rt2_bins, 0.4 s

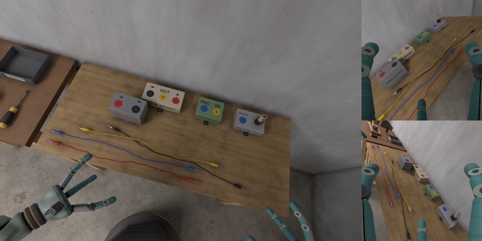R 277 -422 340, 83 53 -17, 54 -84 -2, 142, tips 0 -82 147, 71 41 147, -71 41 147. L 428 67 264, 53 -80 -29, -79 -59 15, 142, tips 0 82 147, 71 -41 147, -71 -41 147. Base. Camera 355 -112 898, 37 -14 -92, -8 -99 11

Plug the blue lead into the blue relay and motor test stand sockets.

0 130 129 129 128 128 128 0 128 128 128 128 128 128 128 128 128 129 130 128 128 128 128 0 128 128 128 128 128 128 128 128 128 187 144 97
